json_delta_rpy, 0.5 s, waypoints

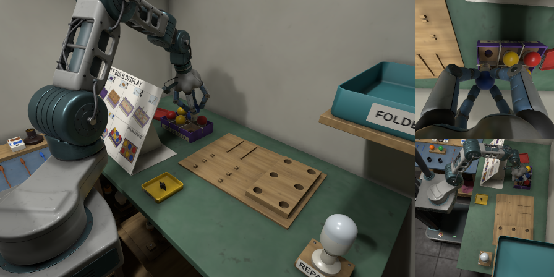R 656 235 142, 30 0 -95, 67 72 21, 37, tips 0 -27 157, 28 0 157, 0 29 157, -27 0 157. Base. Camera 39 -422 533, 63 59 -51, 70 -72 3

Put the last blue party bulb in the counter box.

{"arm": {"position": {"x": -0.9, "y": 10.6, "z": -46.0}, "rotation": {"roll": 0.1, "pitch": 7.0, "yaw": 0.4}, "grip": 0.14, "thumb": {"thumb_x": 0.0, "thumb_y": 12.5, "thumb_z": -5.0}, "index": {"index_x": -17.7, "index_y": 0.0, "index_z": -8.2}, "middle": {"middle_x": 0.0, "middle_y": -19.7, "middle_z": -9.0}, "ring": {"ring_x": 18.6, "ring_y": 0.0, "ring_z": -8.8}}, "base": {"forward": 0.1, "left": 0.0, "turn_left": 0.0}}
